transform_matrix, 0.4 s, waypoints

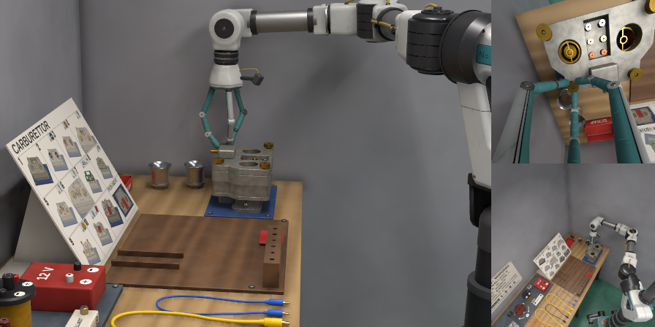R 181 -759 120, 0 0 -100, 97 24 0, 18, tips 0 -15 198, 14 3 198, -12 11 199. Base. Camera 1109 966 644, -48 -83 -28, -87 49 2
matrix: -0.236 0.972 -0.001 0.181 0.972 0.236 -0.002 -0.759 -0.002 -0.002 -1.000 0.120; gripper: 0.018; thumb: 0.000 -0.015 0.198; index: 0.014 0.003 0.198; middle: -0.012 0.011 0.199
base: 0.000 0.000 0.000

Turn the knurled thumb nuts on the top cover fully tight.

matrix: -0.225 0.974 0.002 0.181 0.974 0.225 0.000 -0.759 0.000 0.002 -1.000 0.120; gripper: 0.002; thumb: 0.000 -0.010 0.197; index: 0.008 0.003 0.197; middle: -0.008 0.005 0.198
